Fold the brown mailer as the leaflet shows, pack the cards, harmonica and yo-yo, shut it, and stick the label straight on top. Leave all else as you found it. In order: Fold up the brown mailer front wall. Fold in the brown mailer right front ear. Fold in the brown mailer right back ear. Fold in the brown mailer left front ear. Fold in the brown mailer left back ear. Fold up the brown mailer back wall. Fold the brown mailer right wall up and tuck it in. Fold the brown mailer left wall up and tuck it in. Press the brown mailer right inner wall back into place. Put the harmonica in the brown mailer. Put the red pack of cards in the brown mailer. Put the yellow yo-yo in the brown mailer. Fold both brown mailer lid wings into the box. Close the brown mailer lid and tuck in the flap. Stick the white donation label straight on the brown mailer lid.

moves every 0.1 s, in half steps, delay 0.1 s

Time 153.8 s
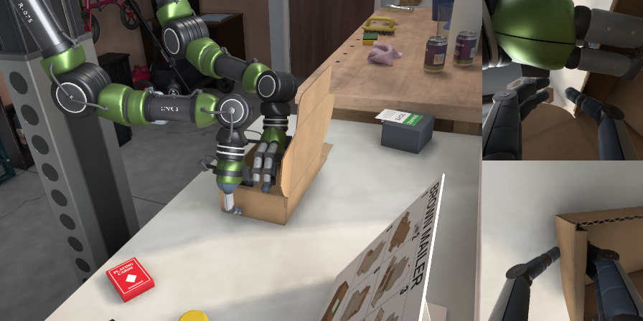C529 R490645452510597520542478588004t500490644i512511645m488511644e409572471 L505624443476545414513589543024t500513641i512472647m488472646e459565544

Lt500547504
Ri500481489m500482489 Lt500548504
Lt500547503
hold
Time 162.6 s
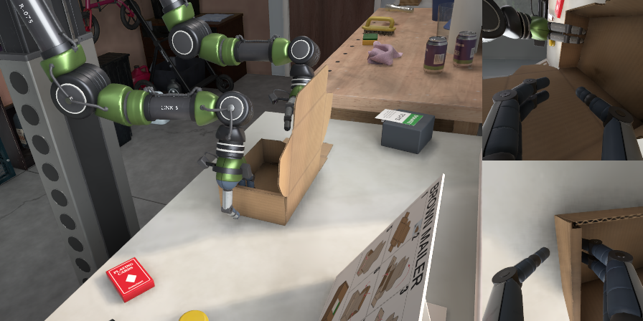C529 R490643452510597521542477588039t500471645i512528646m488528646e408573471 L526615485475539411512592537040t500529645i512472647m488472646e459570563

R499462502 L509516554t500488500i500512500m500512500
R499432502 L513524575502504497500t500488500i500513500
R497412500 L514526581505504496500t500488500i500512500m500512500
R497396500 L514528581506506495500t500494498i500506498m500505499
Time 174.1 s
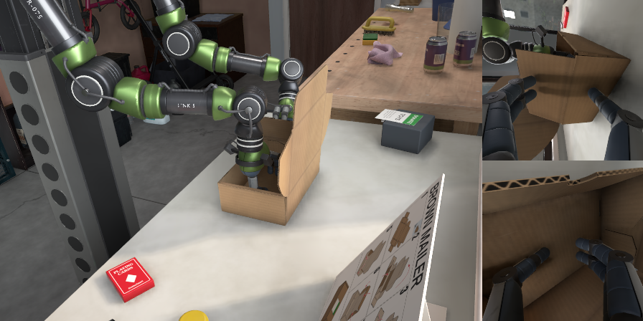C529 R508643476530585543548448571039t500472645i512528646m488528646e416570472 L519629510476523406506597522085t500551645i512450647m488450647e450573572

L497516478544508488500t500499500i500501500m500500499
L497516480542510487500t500494500i500504500m500504500
L496516482542510487500t500488500i500510500m500508500
L496516485540510487500t500479499i500517500m500515500
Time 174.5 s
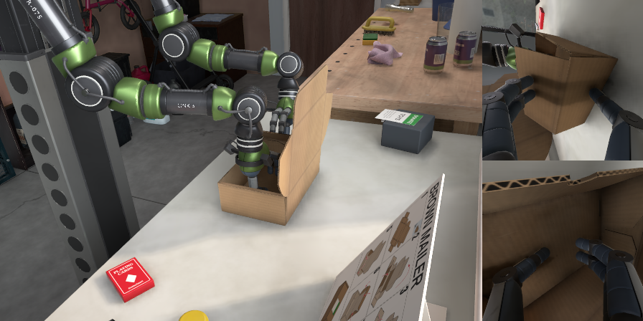C529 R508643476530585543548448570039t500472645i512528646m488528646e416570472 L518632507474545414514590542082t500549645i512448646m488451646e449573570

L497516488537510488500t500474497i500523499m500520499
L495516486537510488500t500484498i500515499m500514499
L495516484538508486500t500489498
L493514482536508485500t500501500i500497500m500498500
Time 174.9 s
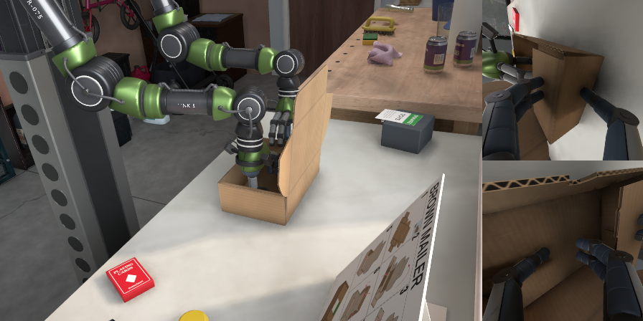C529 R508643476529585543548448571039t500472645i512528646m488528646e416570472 L518635506474565428523576560053t500535644i512465646m488465646e449573568

L492514484536508485500t500501501i500496501m500497501
L494516485534506485500t500503501i500495501m500496501
L494518488532506487500t500501501i500499500m500499500
L496518492531504489500m500501500
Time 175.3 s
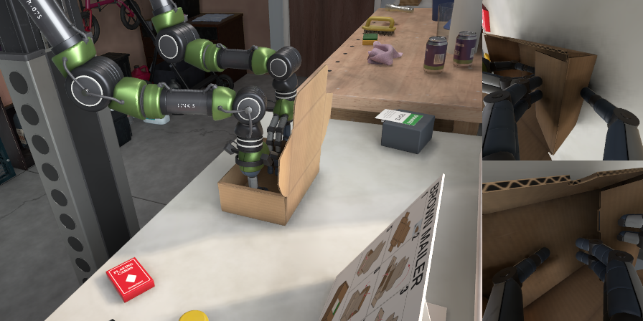C529 R508643476530585543548448570039t500472645i512528646m488528646e416570472 L517638504479582447533557575059t500537645i512461647m488461647e449573564

L498516493531502489500t500497500i500503500m500503500
L498514496528500489500t500494500i500504500m500505500
L498514496528500489500i500505500
L500514497527500488500t500495500i500505500m500506500
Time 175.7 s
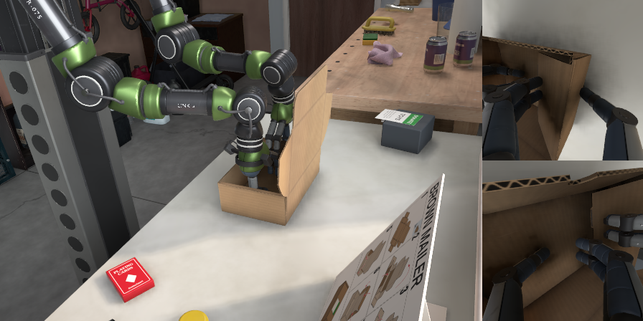C529 R508643476530585543548447570039t500472645i512528646m488528646e416570472 L517640504484591462537541583053t500533645i512463646m488463646e450572561

L500514497528500489500t500495500i500505500m500506500
L498514499528500489500i500505500
L498514499528500489500t500495499i500505499m500506499
L500514500528500489500t500495499
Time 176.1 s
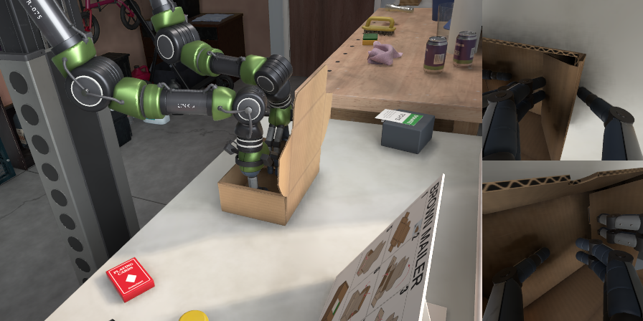C529 R508643476530585543548447570039t500472645i512528646m488528646e416570472 L517641504491597477539524589045t500529645i512468646m488468646e450571557

L500514500527498488500t500495499i500504500m500505500
L500514500524498491500t500495499i500504500m500505500
L500512503522500491500t500494499i500505500m500506500
L502512504516500495500t500493499i500505500m500506500
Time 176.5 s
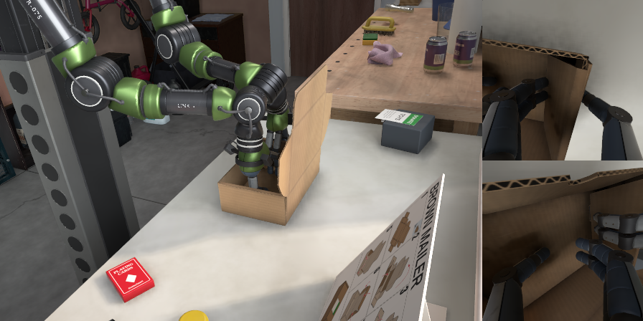C529 R508643476530585543548447570039t500472645i512528646m488528646e416570472 L517643505498600491540509591036t500525644i512472646m488472646e451570553

L500512503511500496500t500493499i500506499m500507499
L500512503507500498500t500493499i500506499m500507499
L502510504506500499500t500492498i500506499m500508499
L501510506t500491498i500506499m500507499
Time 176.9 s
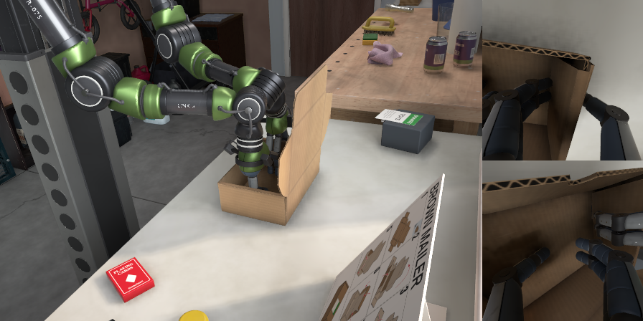C529 R508643476530585543548447570039t500472645i512528646m488528646e416570472 L518644506501600497540503591026t500520644i512477645m488477645e452569551

L501508506t500491497i500506499m500508498
L501508506495500504500t500490497i500507499m500509498
L502508507491500506500i500508498m500510497
L501506508484500508500t500490497i500509498m500511497
